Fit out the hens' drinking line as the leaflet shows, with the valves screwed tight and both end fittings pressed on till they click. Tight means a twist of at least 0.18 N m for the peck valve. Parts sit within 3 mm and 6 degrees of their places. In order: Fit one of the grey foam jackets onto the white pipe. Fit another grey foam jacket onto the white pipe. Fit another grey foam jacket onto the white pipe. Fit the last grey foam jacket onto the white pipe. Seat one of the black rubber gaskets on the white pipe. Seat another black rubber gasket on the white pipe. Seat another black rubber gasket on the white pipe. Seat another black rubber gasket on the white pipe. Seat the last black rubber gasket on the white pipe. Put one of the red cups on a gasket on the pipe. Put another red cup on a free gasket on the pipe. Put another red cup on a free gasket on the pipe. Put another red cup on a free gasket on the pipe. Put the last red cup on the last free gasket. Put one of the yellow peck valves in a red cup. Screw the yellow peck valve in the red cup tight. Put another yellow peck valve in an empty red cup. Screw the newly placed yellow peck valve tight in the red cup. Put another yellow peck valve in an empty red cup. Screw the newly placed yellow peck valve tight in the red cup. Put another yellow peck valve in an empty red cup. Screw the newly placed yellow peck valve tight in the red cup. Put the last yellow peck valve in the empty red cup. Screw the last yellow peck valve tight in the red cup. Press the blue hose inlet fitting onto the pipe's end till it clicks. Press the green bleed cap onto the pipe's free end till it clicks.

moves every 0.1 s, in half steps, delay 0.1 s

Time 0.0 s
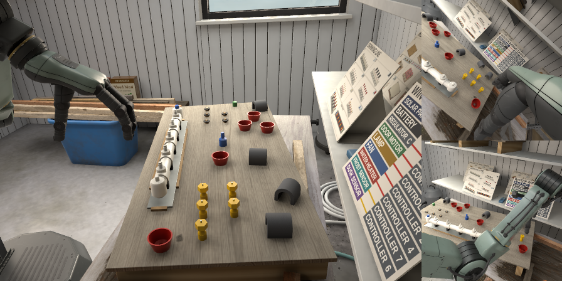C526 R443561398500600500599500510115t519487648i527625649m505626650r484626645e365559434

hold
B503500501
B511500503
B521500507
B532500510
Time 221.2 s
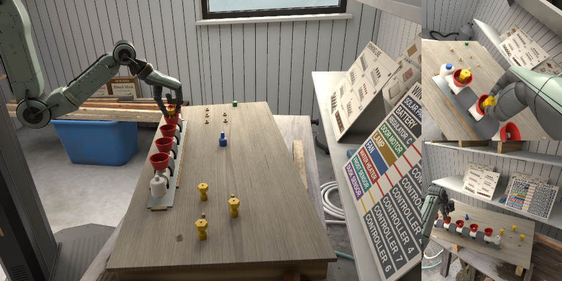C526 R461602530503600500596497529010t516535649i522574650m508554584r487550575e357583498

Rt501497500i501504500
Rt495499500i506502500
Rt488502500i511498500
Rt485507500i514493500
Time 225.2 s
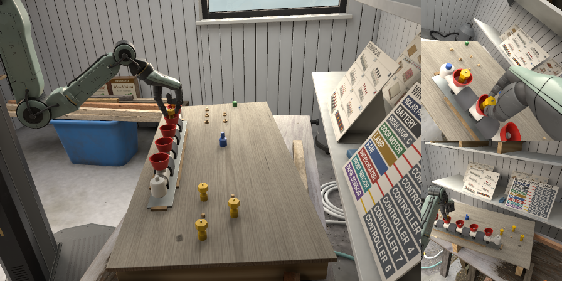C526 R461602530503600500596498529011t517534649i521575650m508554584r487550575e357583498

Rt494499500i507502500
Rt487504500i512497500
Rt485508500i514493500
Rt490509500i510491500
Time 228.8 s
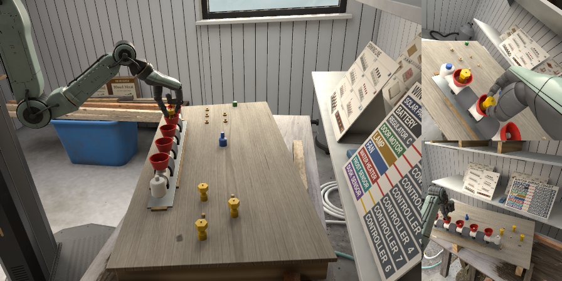C526 R461602530502600500596498529009t513536649i525573650m508554584r487550575e357583498

Rt504498500i499503500
Rt502497500i500505500
R500500500t499498500i502503500
Rt492500500i508500500
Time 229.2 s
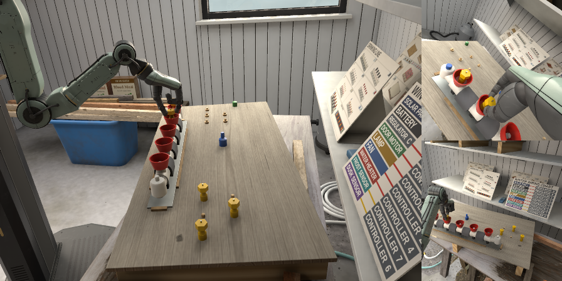C526 R461602530503600500596497529014t518533649i521577650m508554584r487550575e357583498

Rt487504500i513496500
Rt486508500i514492500
Rt491509499i508492499
Rt499510499i501492499
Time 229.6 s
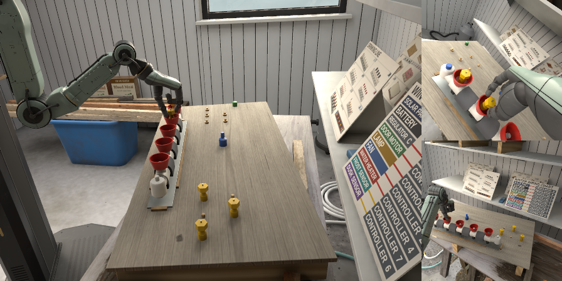C526 R461602530503600500596498529010t505535650i535574650m508554584r487550575e357583498

Rt506510499i496491498
Rt508510499i494491498
Rt509506500i496495499
Rt509505500i496496499
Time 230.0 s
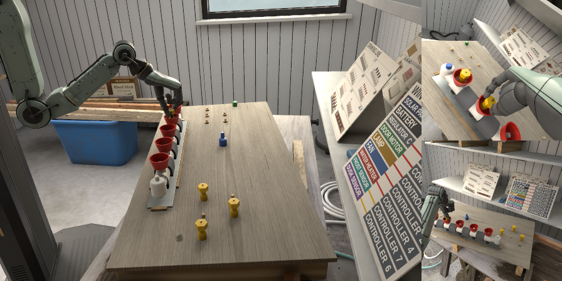C526 R461602530502600500596498529000t503542649i535566649m508554584r487550575e357583498

Rt510505499i496496498
Rt510506499i495496498
Rt511506498i494496497
Rt511506498i493496497
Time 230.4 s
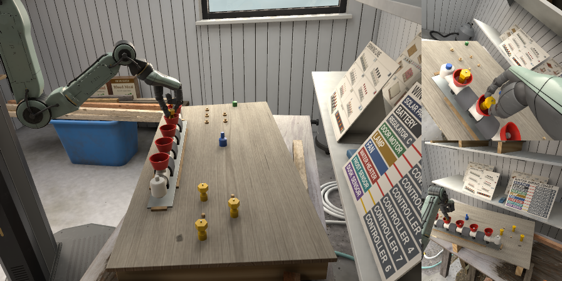C526 R461602530503600500596497529004t507539649i532569650m508554584r487550575e357583498

Rt512507498i494495498
Rt511509498i495494498
hold
Rt504500500i498502500
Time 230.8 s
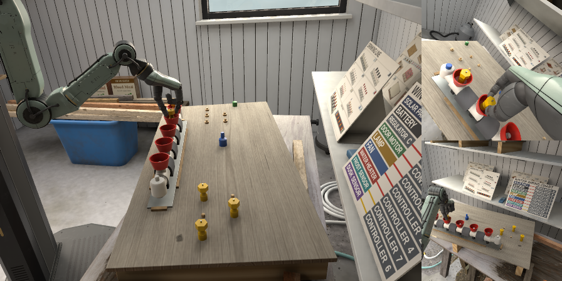C526 R461602530503600500596498529010t515535649i523574650m508554584r487550575e357583498

Rt502497499i499505500
Rt501497499i500504499
Rt495499500i505502500
Rt488502500i511498500
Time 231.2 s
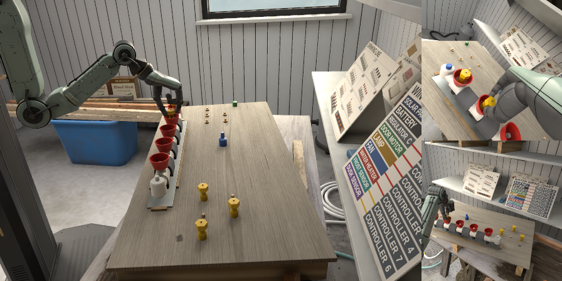C526 R461602530503600500596497529014t518532649i521578650m508554584r487550575e357583498

Rt485507500i514493500
Rt488509500i511492500
Rt496509500i504492500
Rt504509499i498492498
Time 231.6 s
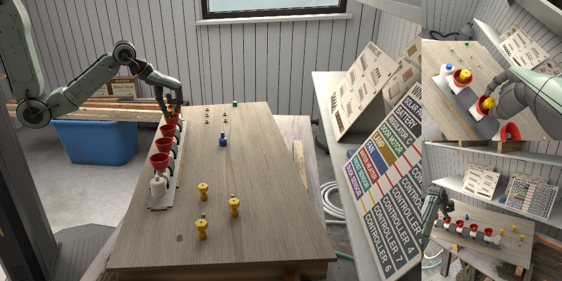C526 R461602530503600500596498529007t502537649i537572650m508554584r487550575e357583498

Rt508510499i494491498
Rt509506500
Rt509505500i496495499
Rt509505499i496496498
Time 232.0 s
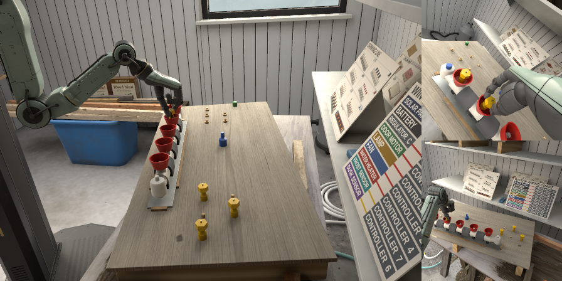C526 R461602530503600500596498529000t503542649i534567650m508554584r487550575e357583498

Rt510505499i495496498
Rt511506498i495496497
Rt511506498i494496497
Rt512507498i494495498
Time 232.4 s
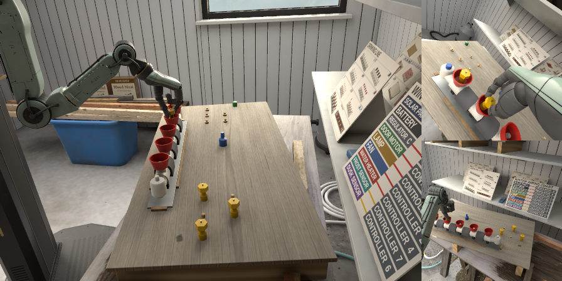C526 R461602530503600500596497529005t508538649i530570650m508554584r487550575e357583498

Rt511508498i494494498
Rt510509498
Rt505501500i497501500
Rt503498500i499504500
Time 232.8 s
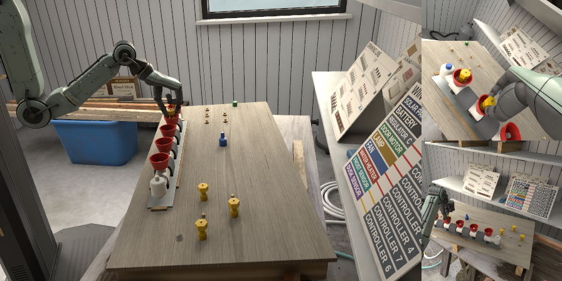C526 R461602530503600500596497529010t516535649i522574650m508554584r487550575e357583498

Rt502497499i500505499
Rt498498499i503503499
R500502500t491501500i509500500
Rt486505500i514495500
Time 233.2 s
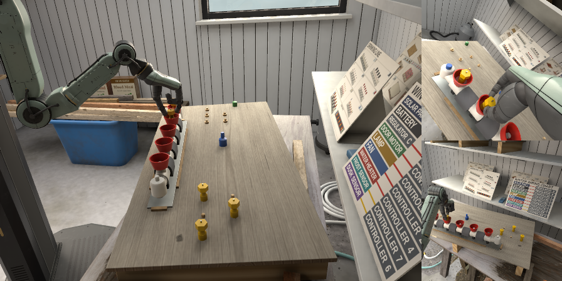C526 R461602530503600500596497529015t518532649i522578649m508554584r487550575e357583498

Rt486509500i513492500
Rt493509500i507492500
Rt501509499i500492499
Rt507509499i495491498
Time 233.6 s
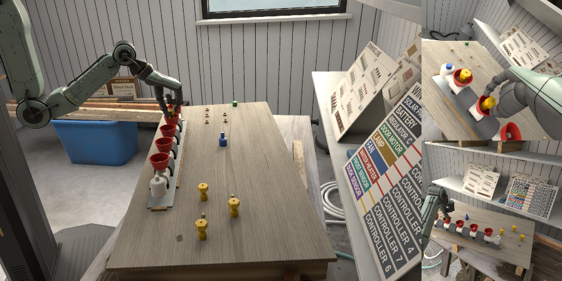C526 R461602530503600500596498529004t501539649i538571650m508554584r487550575e357583498

Rt508510499i494491498
Rt509506500i496495499
Ri496496499
Rt510505499i496496498
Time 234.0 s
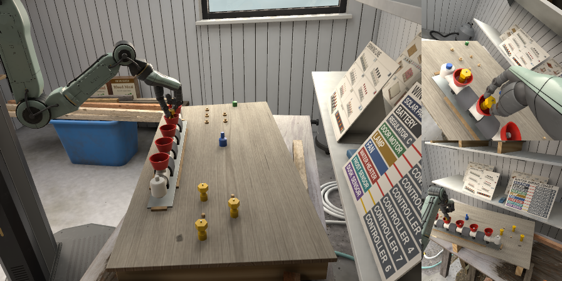C526 R461602530503600500596497529000t504541649i534567650m508554584r487550575e357583498

Rt511506499i495496498
Rt511506498i494496497
Rt511507498i493496497
Rt511508498i494495498
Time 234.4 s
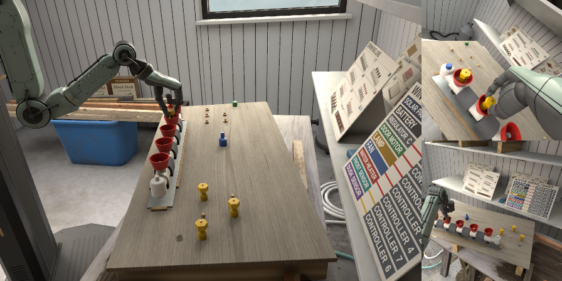C526 R461602530503600500596497529006t509538649i530571650m508554584r487550575e357583498

Rt510509498i495493498
Rt509509498
Rt504499499i498502499
Rt502496499i500505499
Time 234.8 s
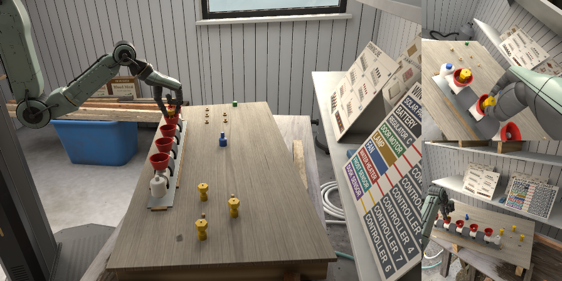C526 R461602530503600500596497529010t517535649i521574650m508554584r487550575e357583498

Rt500497500i502504500
Rt494499500i507502500
Rt487504500i512497500
Rt485508500i514493500
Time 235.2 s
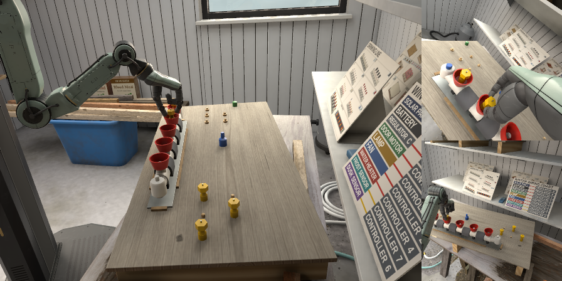C526 R461602530503600500596497529016t516531649i524579650m508554584r487550575e357583498

Rt489509500i509491500
Rt497509500i502492500
Rt505509499i496491498
Rt509510499i495491498
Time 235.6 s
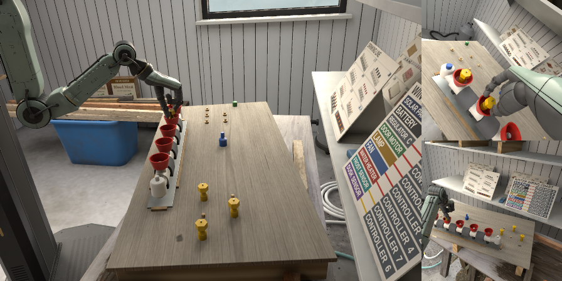C526 R461602530503600500596498529002t501540649i537569650m508554584r487550575e357583498

Rt509506500i496495499
Rt509505500
Rt510505499i496496498
Rt510505499i495496498
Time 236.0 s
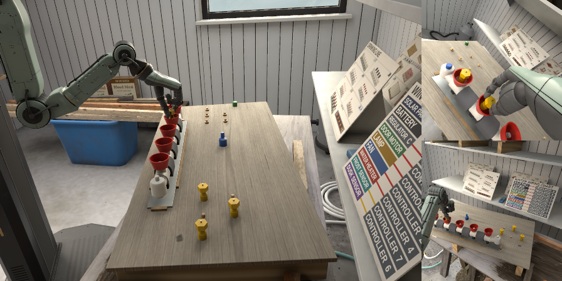C526 R461602530503600500596497529000t504541649i534567650m508554584r487550575e357583498

Rt511505498i494497497
Rt512506498i494496497
Rt512507498i494495498
Rt511508498i494494498
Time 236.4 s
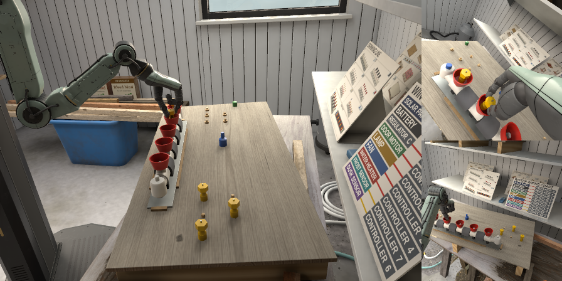C526 R461602530503600500596498529007t510537649i528572650m508554584r487550575e357583498

Rt510509498
Rt505500500i497501500
Rt503498500i499504500
Rt501497500i500505500
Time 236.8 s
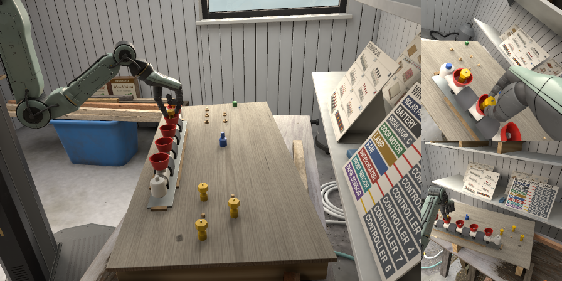C526 R461602530503600500596497529011t517534649i521575650m508554584r487550575e357583498

Rt496498499i504503499
Rt490502500i510499500
Rt486506500i514494500
Rt487509500i512491500
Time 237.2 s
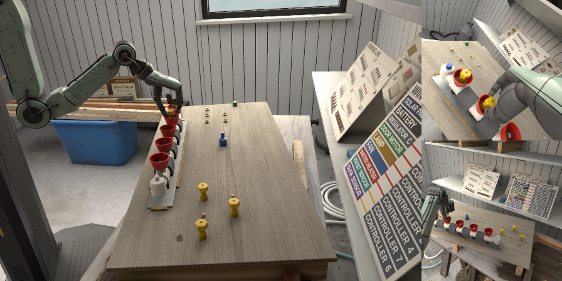C526 R461602530503600500596498529015t513532649i526578650m508554584r487550575e357583498

Rt494509499i506492499
Rt503509499i499492499
Rt508509499i495491498
Rt509507500i495493499
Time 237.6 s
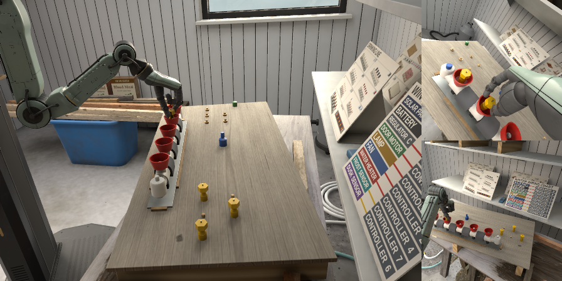C526 R461602530502600500596498529000t502541649i537568649m508554584r487550575e357583498

Ri496495499
Rt509505500i496496498
Rt510505499i495496498
Rt511505498i494497497
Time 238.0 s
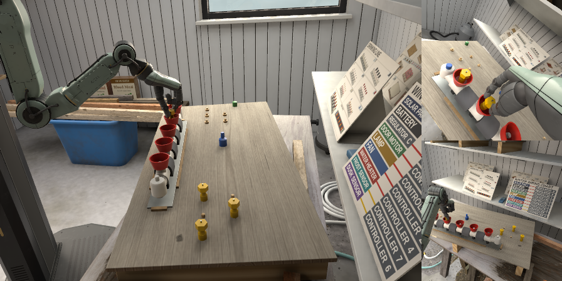C526 R461602530503600500596497529001t505541649i534567650m508554584r487550575e357583498

Rt512506498i494496497
Rt512507498i494495497
Rt511508498i494494498
Rt510509498i495493498
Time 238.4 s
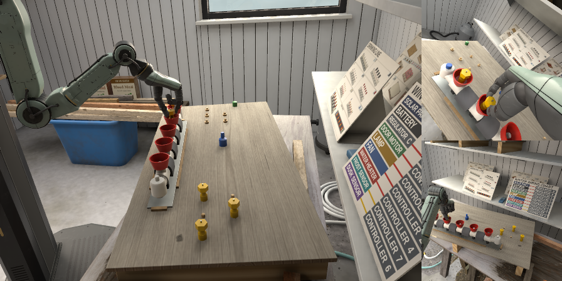C526 R461602530502600500596498529008t511536649i527573650m508554584r487550575e357583498

Rt505500500i496501500
Rt503498500i499503500
Rt502497500i500504500
Rt499498500i503503500
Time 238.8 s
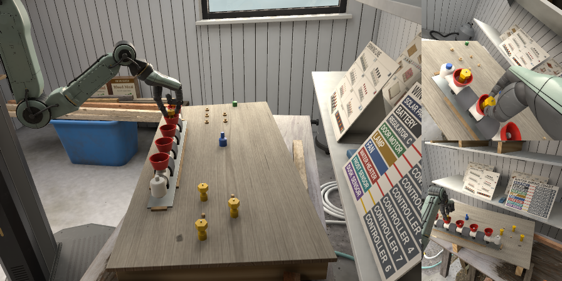C526 R461602530503600500596497529012t517533649i521576650m508554584r487550575e357583498

Rt493500500i508500500
Rt487504500i513496500
Rt485508499i513492499
Rt491509499i508492499
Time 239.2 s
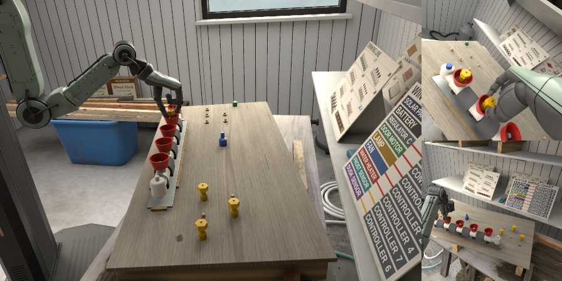C526 R461602530503600500596498529014t510533649i530577650m508554584r487550575e357583498

Rt499509499i501492499
Rt506509500i496492499
Rt508510499i494491498
Rt509506500i496495499
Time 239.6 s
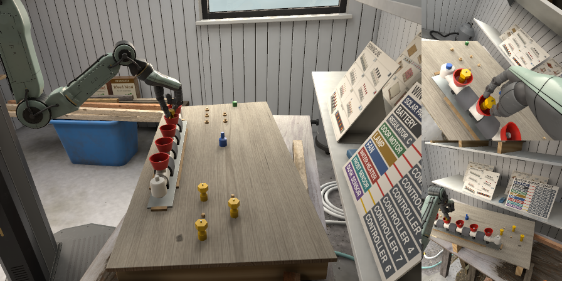C526 R461602530502600500596498529000t503541649i536567649m508554584r487550575e357583498

hold
Rt510505499i496496498
Rt510505499i495496498
Rt511506498i494497497
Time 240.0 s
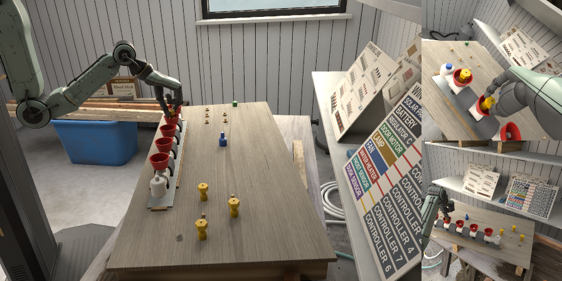C526 R461602530503600500596497529002t505540649i533568650m508554584r487550575e357583498

Rt511506498i493496497
Rt512507498i494495498
Rt511508498i495494498
Rt509509498i497493498
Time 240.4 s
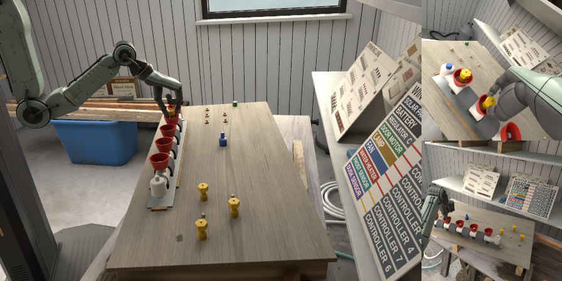C526 R461602530503600500596498529009t513536649i525573650m508554584r487550575e357583498

Rt504500500i498502500
Rt502497500i499505500
Rt501497500i500504500
Rt495499500i505502500
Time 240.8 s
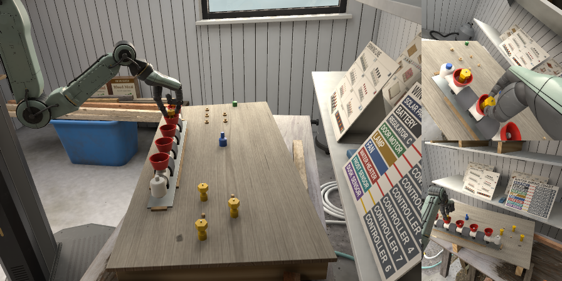C526 R461602530503600500596497529013t518533649i521576650m508554584r487550575e357583498

Rt489503500i511498500
Rt485507500i514493500
Rt488508499i511492499
Rt496509499i504492499
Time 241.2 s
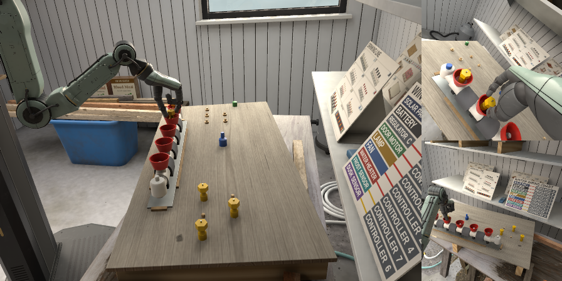C526 R461602530502600500596498529011t507534650i533576650m508554584r487550575e357583498

Rt504509500i498492499
Rt508509499i495491498
Rt509507500i495494499
Rt509506500
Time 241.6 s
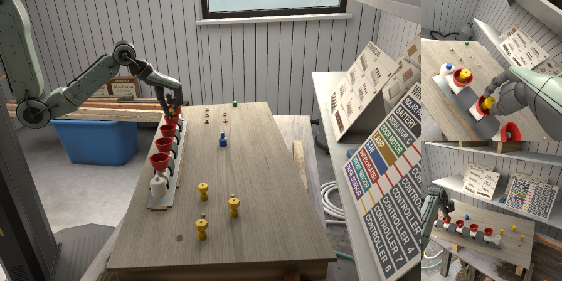C526 R461602530502600500596498529000t503542649i535566649m508554584r487550575e357583498

Rt509505499i496496498
Rt510506499i495496498
Rt511505498i494496497
Rt511506498i494496497
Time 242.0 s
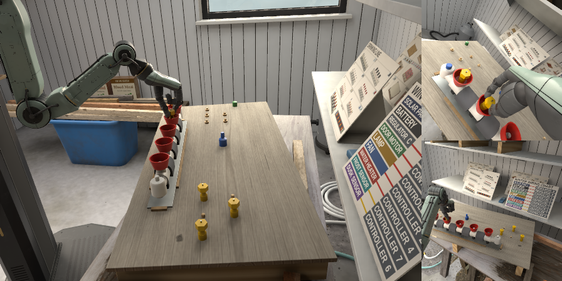C526 R461602530503600500596497529003t506539649i532569650m508554584r487550575e357583498

Rt512507498i494495497
R500500500t511508498i495494498
Rt510509498i496493498
Rt505500500i497501500
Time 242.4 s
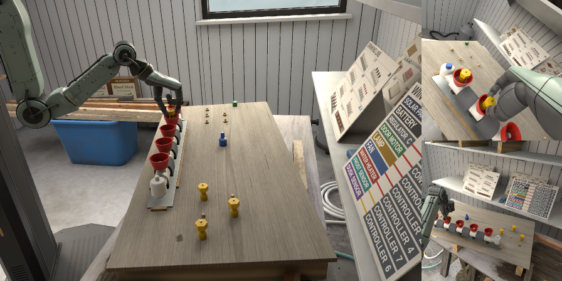C526 R461602530503600500596498529009t514535649i524573650m508554584r487550575e357583498

Rt503498500i499503500
Rt502497500i500505500
Rt498498500i503503500
Rt491501500i509500500
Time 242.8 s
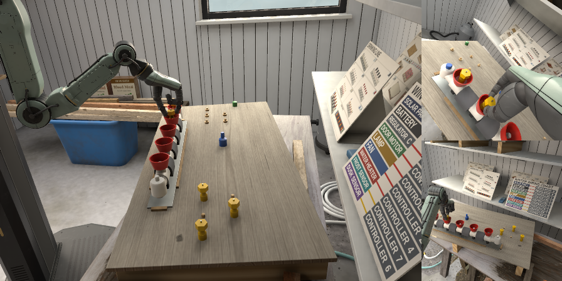C526 R461602530503600500596498529014t518533649i521577650m508554584r487550575e357583498

Rt485505500i513495500
Rt486509500i513492500
Rt493509499i507492499
Rt501509499i500492499
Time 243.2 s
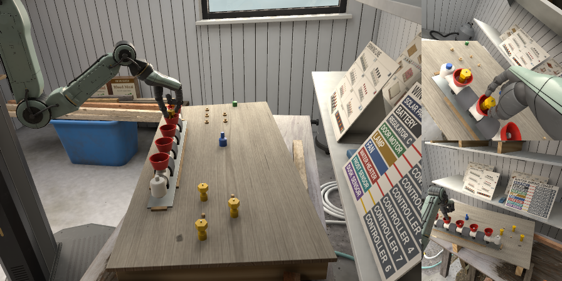C526 R461602530502600500596498529009t503536650i536574650m508554584r487550575e357583498

Rt507509499i495491498
Rt508509499i494491498
Rt509506500i496495499
Ri496496498
